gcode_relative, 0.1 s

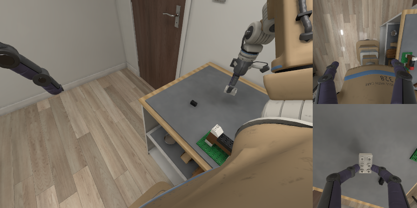R 238 -601 115, 0 0 -100, -36 93 0, 24, tips 0 -20 145, 0 21 146. L 279 50 399, 0 0 -100, 0 -100 0, 126, tips 0 75 146, 0 -74 147. Base. Head -38 48. Camera 87 -52 510, 53 -41 -74, -62 -79 0

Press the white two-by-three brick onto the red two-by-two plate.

T1 G91 G1 X0.5 Y-0.2 Z-0.2 A0.0 B0.0 C0.0 S9.8
T2 G91 G1 X0.5 Y-0.1 Z-0.1
M100 (base) -1.2 0.7 0.0
